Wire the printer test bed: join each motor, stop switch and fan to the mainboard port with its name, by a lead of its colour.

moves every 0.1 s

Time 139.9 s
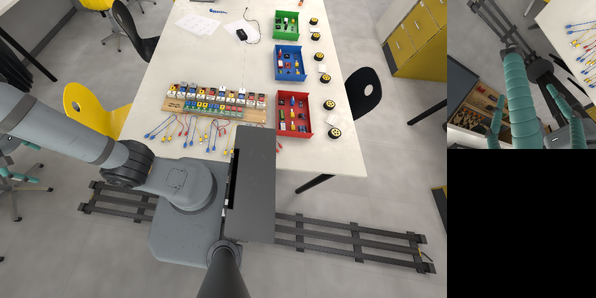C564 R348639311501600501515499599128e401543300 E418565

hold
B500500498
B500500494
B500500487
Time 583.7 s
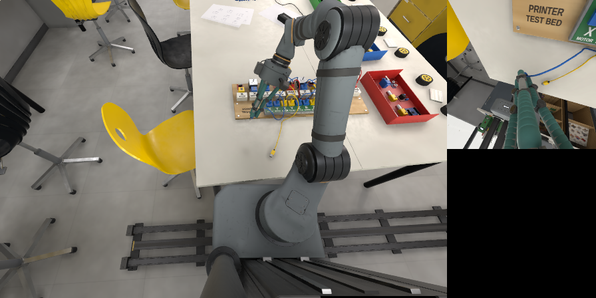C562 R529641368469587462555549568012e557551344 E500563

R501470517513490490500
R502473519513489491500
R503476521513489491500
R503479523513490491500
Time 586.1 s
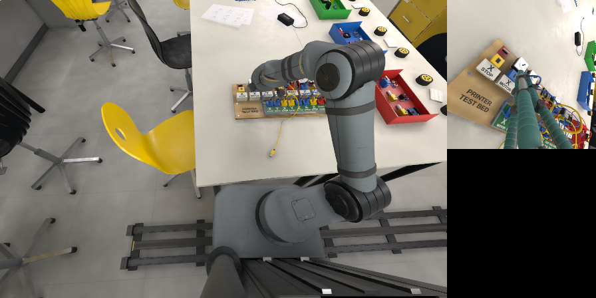C562 R537647418499573568493432573012e556557325 E500563

R500501500
hold
R500503501
R501507502
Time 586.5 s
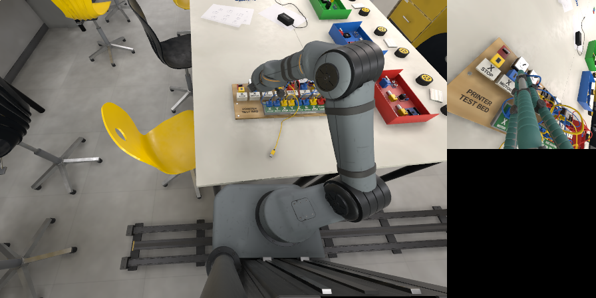C562 R537648418499573568493432573012e556557325 E500563

R501510503501499499500
R501511502
R501510502
R500508501
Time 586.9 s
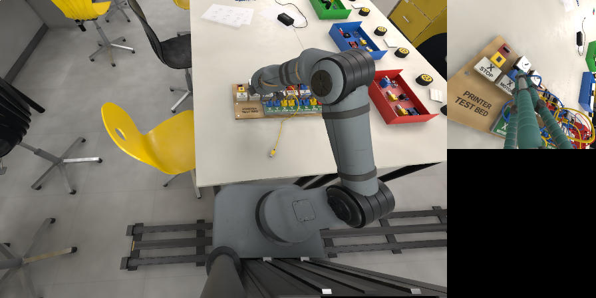C562 R538652419499572569492431572012e556562325 E500563

R499505500
R500501500
hold
hold
hold
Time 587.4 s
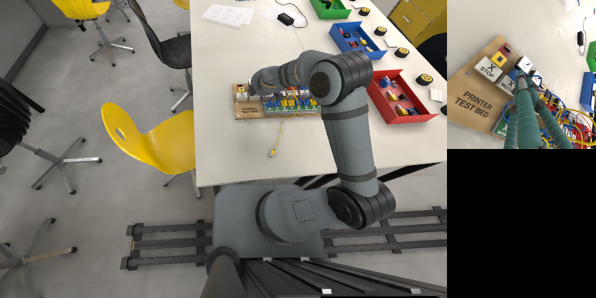C562 R538653419499572569492431572012e555563325 E500563

R501500499
R501502499
R500503500
R501505500
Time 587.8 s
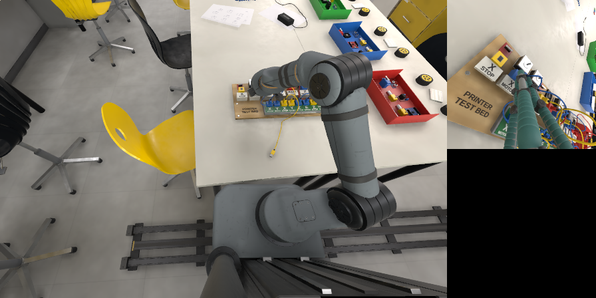C562 R538654419499572569492431572012e556563325 E500563

R501507500
hold
hold
hold
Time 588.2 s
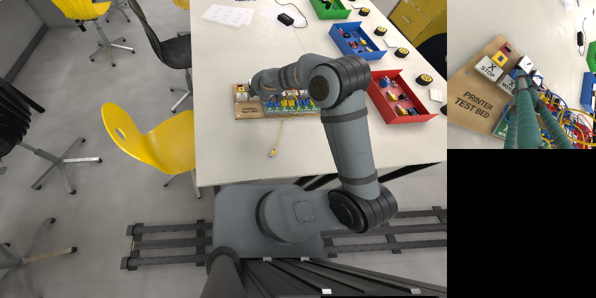C562 R538654419499572570492431571012e556564325 E500563

R501509501
R501512501
R501515501
R501517501
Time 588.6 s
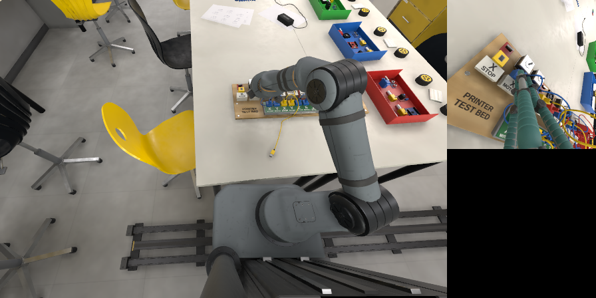C562 R538656419499571570492430571013e555566325 E500563

R501514501
hold
hold
R501513501
R501507501
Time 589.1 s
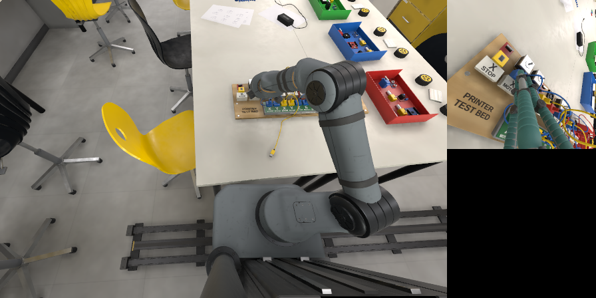C562 R537656420499571571492429570012e555567325 E500563

R501502500
R501501500
hold
hold
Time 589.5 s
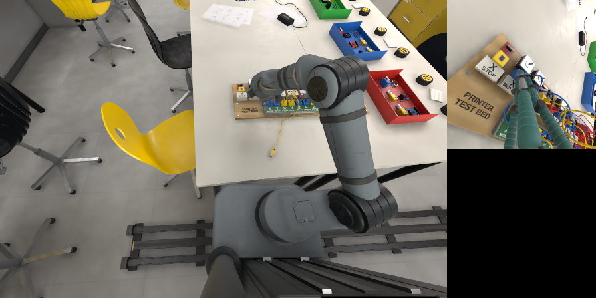C562 R538655419499572569492431572012e555565325 E500563

R501501500500500500510
R501501500500500500505
hold
R500500500
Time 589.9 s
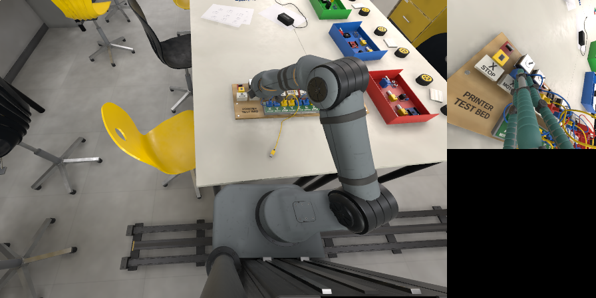C562 R538656419499572569492431572018e555565325 E500563

R500497498500501500511
R500494496
R500488494497501500500
R500481492494501500500
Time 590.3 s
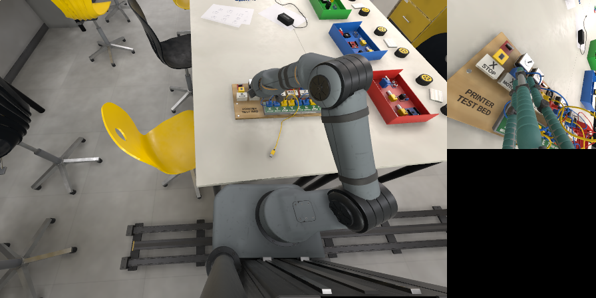C562 R538653417499573568493432573029e555562325 E500563

R500478493491502500500
R500479494489504499500
R499480496488504499500e488469513
R498479494487504499500e489479505
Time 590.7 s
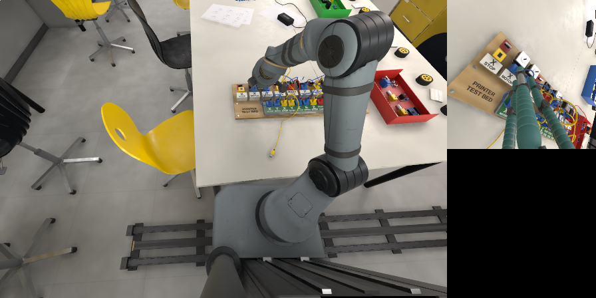C562 R538645414502581559496442581029e553546329 E500563

R500476490485505500500
R498476486483505501500
R498476483482505502500
R499476479482505502500
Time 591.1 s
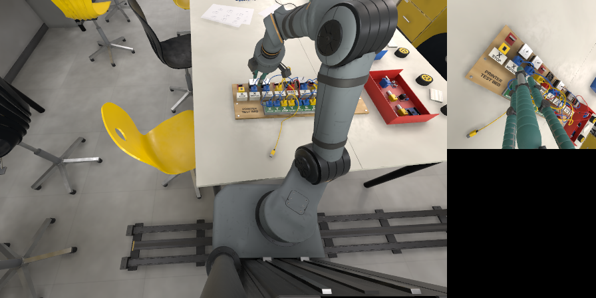C562 R538634408504594535504465594029e551543330 E500563

R500476474482505502500
R500477471482506502500
R501478468481506503500
R501480465482506503500
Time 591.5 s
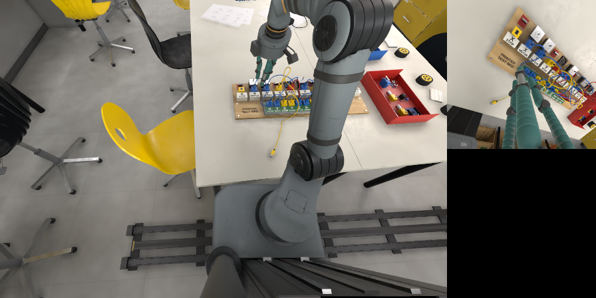C562 R538625397502599513512487598029e550542332 E500563

R502482464483505503500
R502484467485504502500
R502489476489504501500
R501494485493503501500
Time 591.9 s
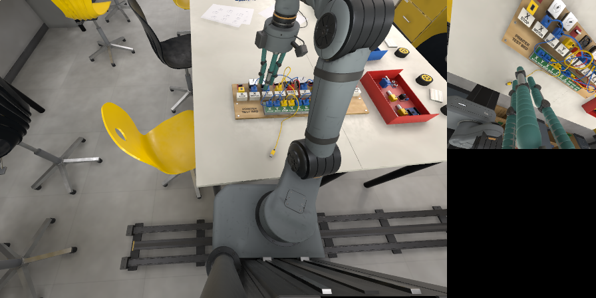C562 R538617382498599489519511597029e551542333 E500563

hold
hold
hold
R500500500
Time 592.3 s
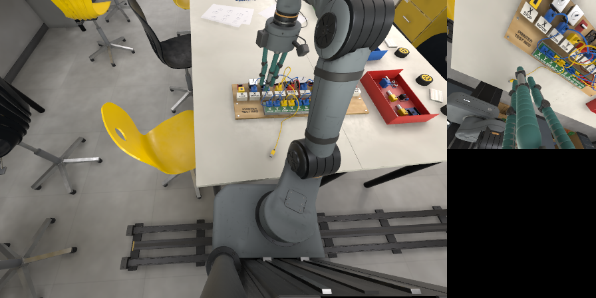C562 R539617381497599486520514597029e551542333 E500563

B500503500
B499515500
B498531500
B498543500
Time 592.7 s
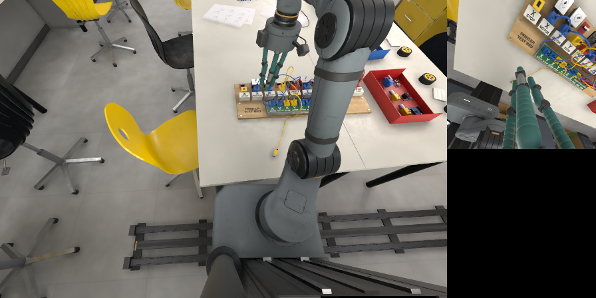C562 R538617381496599486520514597029e550542333 E500563

B498544500
B498535500
B499518500
hold
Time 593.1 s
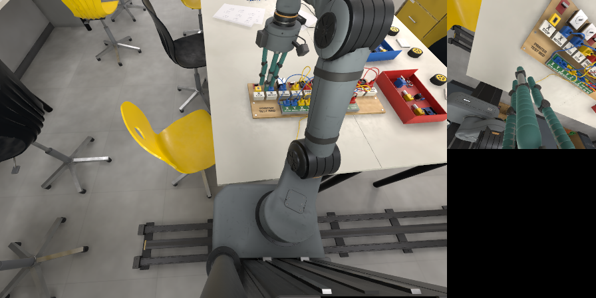C562 R539617381497599486520514597029e551542333 E500563

hold
hold
hold
hold
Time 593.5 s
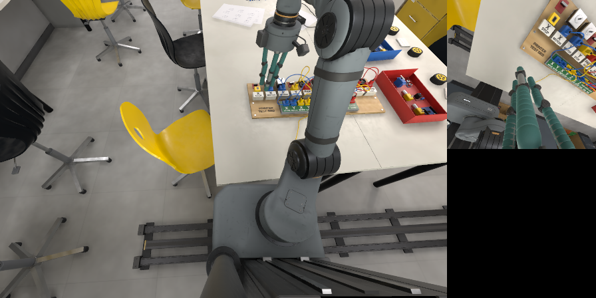C562 R539617381497599486520514597029e551542333 E500563

hold
R505501497497501501500
R510502492494502501500
R519505486489503502500
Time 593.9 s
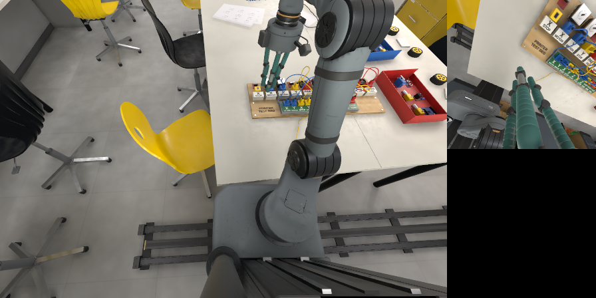C562 R540617380496599484521517596029e552543334 E500563

R527508480485504504500
R534514476483505505500
R538520474482506505500
R538525473481506505500
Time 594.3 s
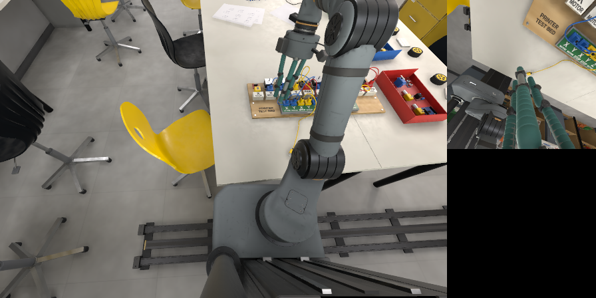C562 R554623369487591460526542587029e561547341 E500563

R537529474482505505500
R534533475483505505500
R532536475483505505500
R528539477483505506500
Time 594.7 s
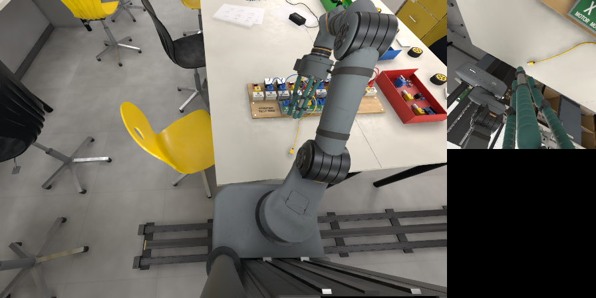C562 R568636358476576439528565570029e574558350 E500563

R524542480484505507500
R518544482485505506500
R512543484486504506500
R506533489489503505500
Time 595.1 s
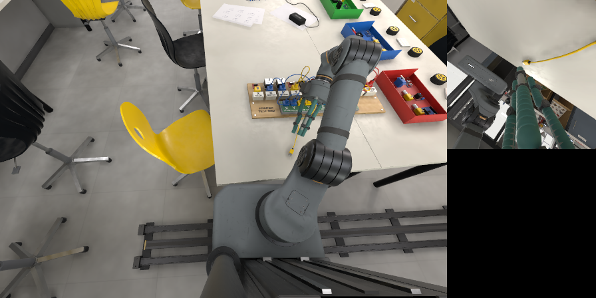C562 R576655350463556426524583550029e586580360 E500563

R503522494493502503500
R501511498
hold
hold
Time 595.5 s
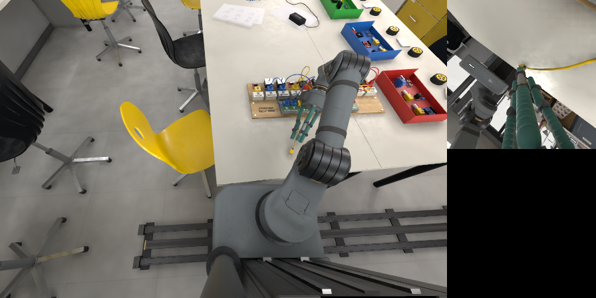C562 R577661348460550423523587544029e589588363 E500563

hold
R500500500
R500500499
R498500495500501500500
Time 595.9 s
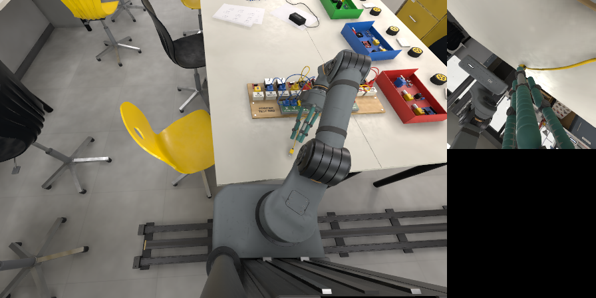C562 R577661348461550423523586545029e589588362 E500563

R496501490500502500500
R493502484500503500500
R492503482500504500500
R493507485
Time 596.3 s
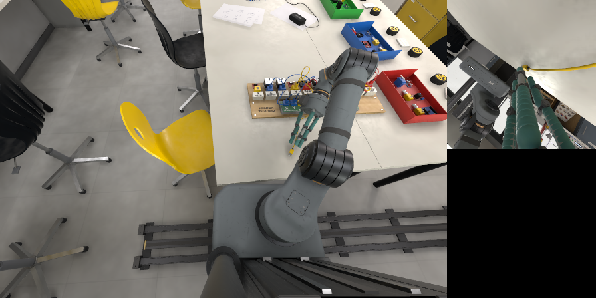C562 R574662342458550425524587544029e590583360 E500563

R496510490
R497510495
R498507497500501500500
R499506498
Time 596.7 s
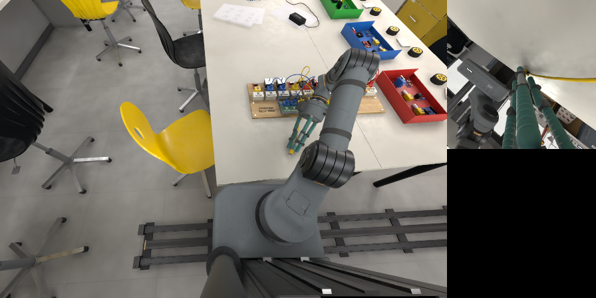C562 R573665339457550425525587543029e590584360 E500563

R500505500500500500471
R500504501
R500504501
R499504502
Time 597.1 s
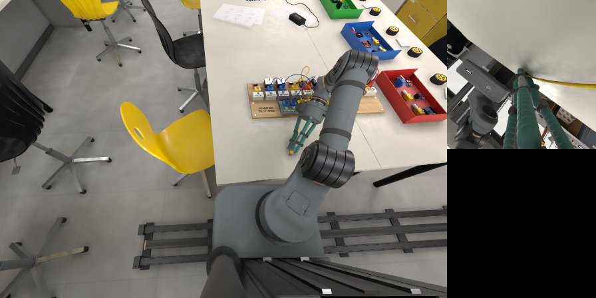C562 R573667339457549425525587543019e591585360 E500563

hold
hold
hold
hold
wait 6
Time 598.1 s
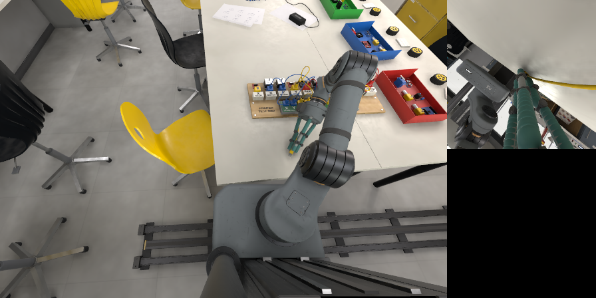C562 R573667339457549425525587542018e591586361 E500563

R499498501
R499493501502501499500
R500481501504503498500
R500470500506505496500
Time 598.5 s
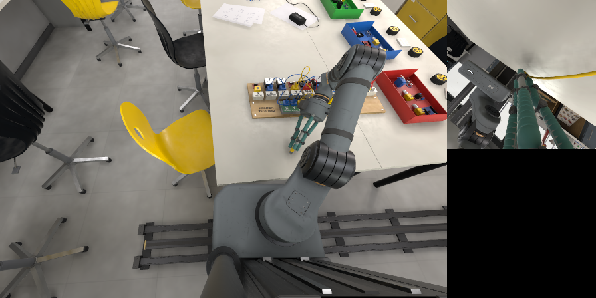C562 R573662339456554428528584546018e590580358 E500563

R500462501509507494500
R498459504511509493500
R496459507512510491500e491451457
R494461510512510491500
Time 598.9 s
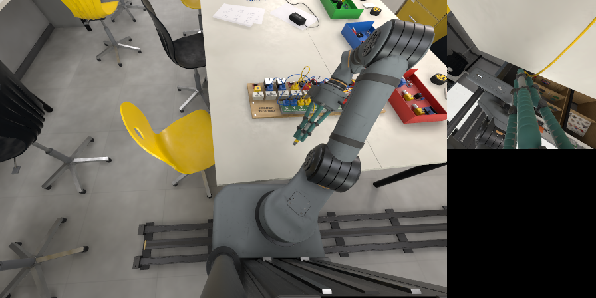C562 R572647341455569443543573554018e588557342 E500563

R492464513511510490500
R491467518511510490500
R489471523510510490500
R487473526510510489500
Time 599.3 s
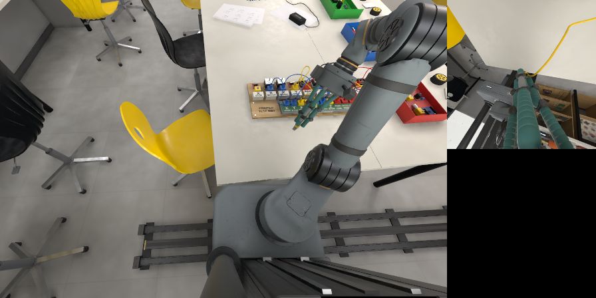C562 R568631349462586465564552557018e579544327 E500563

R486477530510511488500
R485480533510510488500
R484483537509510487500
R483486541509510487500
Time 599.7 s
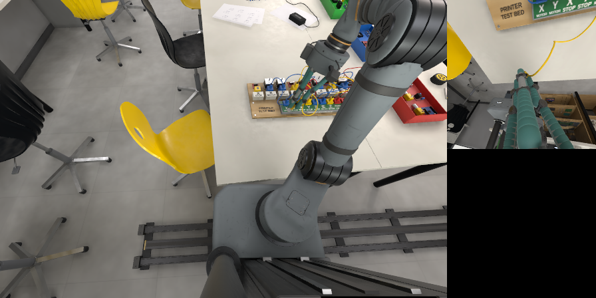C562 R561622364476595483580530552018e569539321 E500563

R481491543509511486500
R481494545509511486500
R481498547508510486500
R481502547507510485500
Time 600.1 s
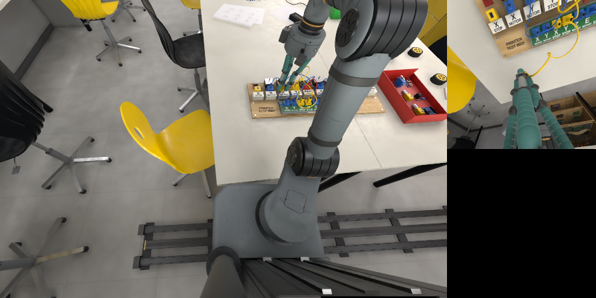C562 R554620384495600496591506540018e557539327 E500563

R482507548507511485500
R482511547506511485500
R482516546506510484500
R482522544505510483500
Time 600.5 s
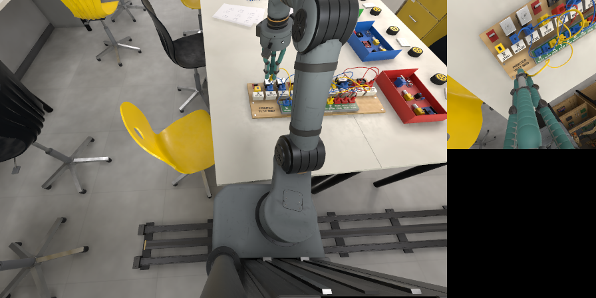C562 R546625404518598503595482525018e543545342 E500563

R484527540504510483500
R486531536504510484500
R488535530503509484500
R490536523502508485500
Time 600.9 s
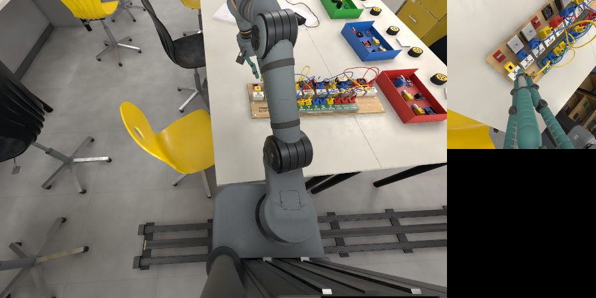C562 R540638418541591502591459510018e526560359 E500563

R493530515502507488500
R497521509501505492500
R500510503
hold
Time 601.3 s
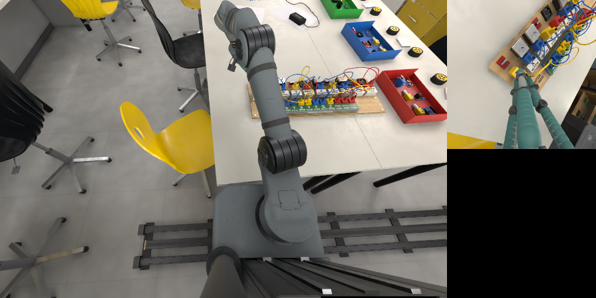C562 R538646422550587500587450504018e518572366 E500563

hold
R500501500
R500501500
hold
hold
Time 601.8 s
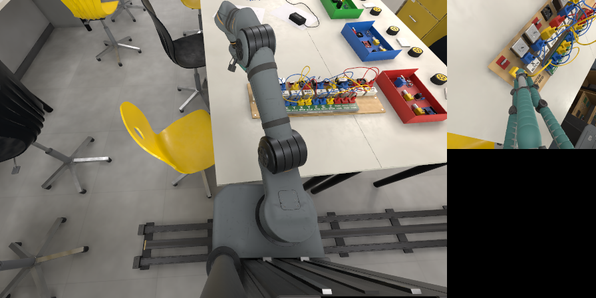C562 R538646422549587500587451504018e518572366 E500563

hold
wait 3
R499506499500499498500
R499512497500499496500
R499514497500499496500
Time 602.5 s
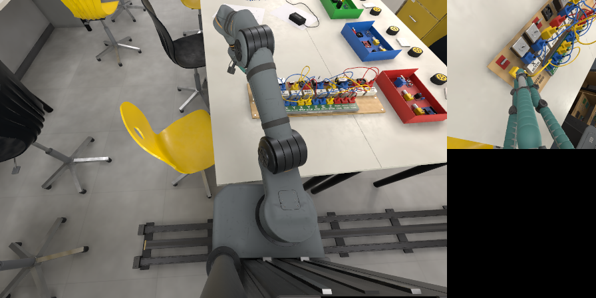C562 R538648421552585500585448505018e517572366 E500563

R499513498
R500510499
R501506500
R501503500
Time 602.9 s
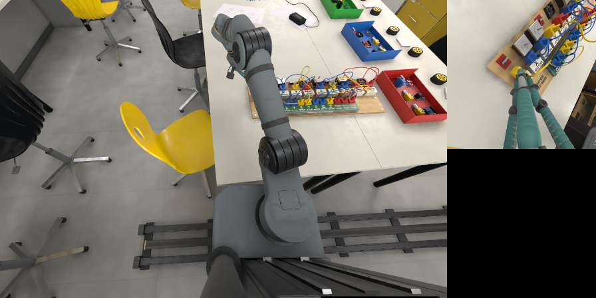C562 R538652421553585501584447505018e516574367 E500563

hold
hold
R501506500
R501510500
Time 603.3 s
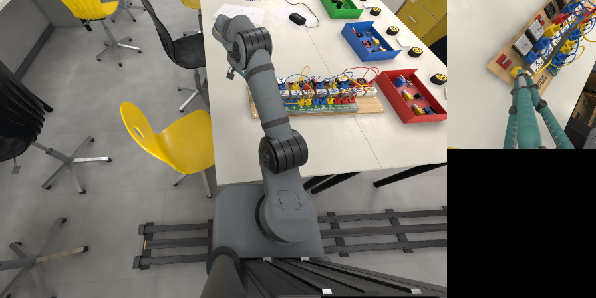C562 R538653421553585501584447505018e516574367 E500563

R502513500
R502514499500500500500
R502512499
hold
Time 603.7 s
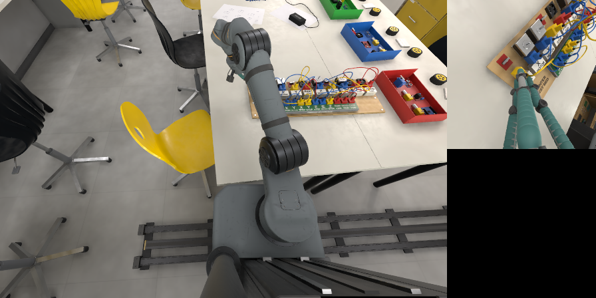C562 R538655422555584503584445505018e516575368 E500563

hold
R502509499
R501504499
R500500499
R500499499
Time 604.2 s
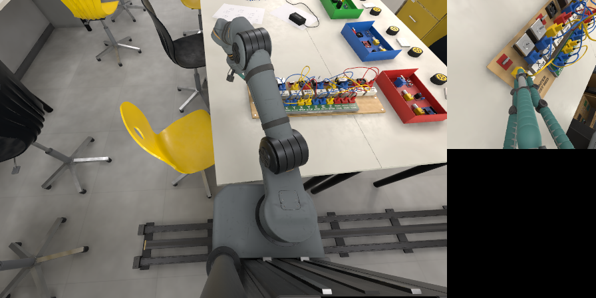C562 R538655421554584502584446505018e516574367 E500563

hold
hold
R499499499
hold
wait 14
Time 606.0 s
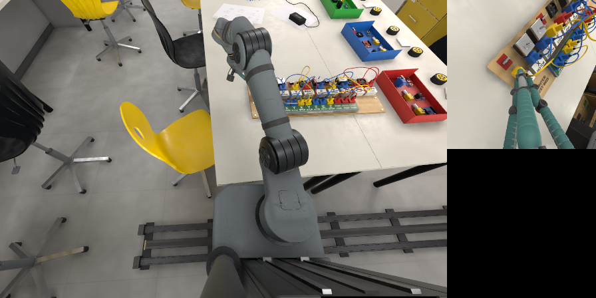C562 R538655421554584501584446505018e516574367 E500563

R499499499499500500510
R499499499499500500505
R500499500500500500500
R501500500
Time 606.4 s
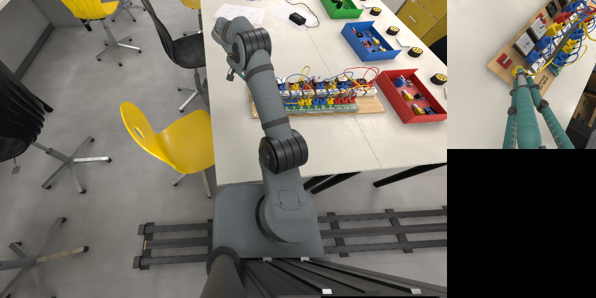C562 R538655421554584501584446506023e516574367 E500563

R499498500500500500507
R495493500
R491485500
R488476498500500501500
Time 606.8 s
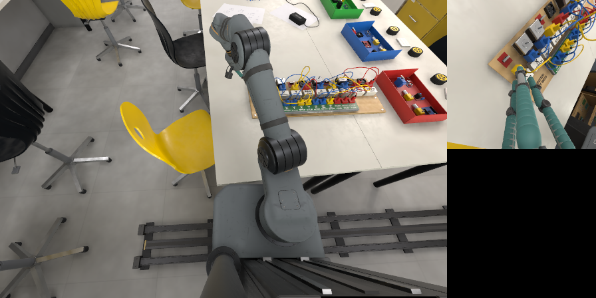C562 R535650420553585501584447505030e515574366 E500563

R486468496500500502500
R488462492501500504500
R490458487501500507500
R492457480500500509500
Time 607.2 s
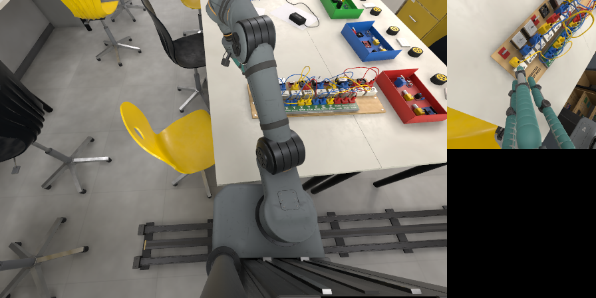C562 R530633416546589503589454505030e515564360 E500563

R494460475500501509540
R493464472499501510500
R494471473499500509500
R496480479499500506500
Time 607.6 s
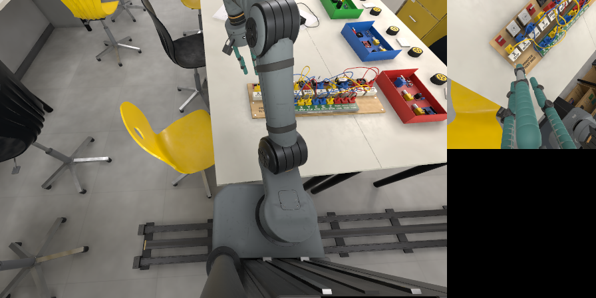C562 R527619405534594503594466505046e521551349 E500563

R498489487499501504500
hold
R501500499499500500500
hold
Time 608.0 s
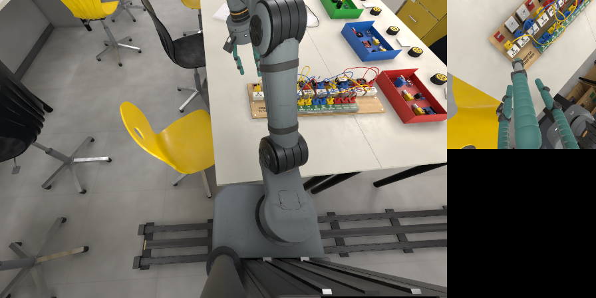C562 R527617403532595502595468505070e523548346 E500563

hold
hold
hold
hold
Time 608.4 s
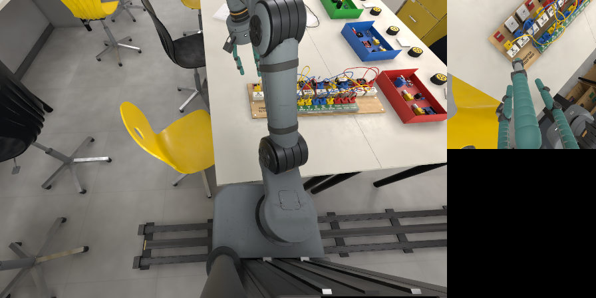C562 R527617403532595502595468505070e523549346 E500563

hold
hold
hold
hold
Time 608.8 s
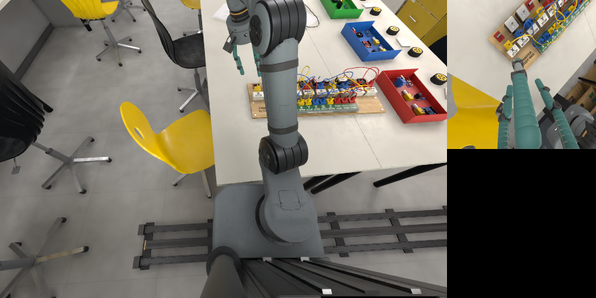C562 R527617403532595502595468505070e523549346 E500563

done
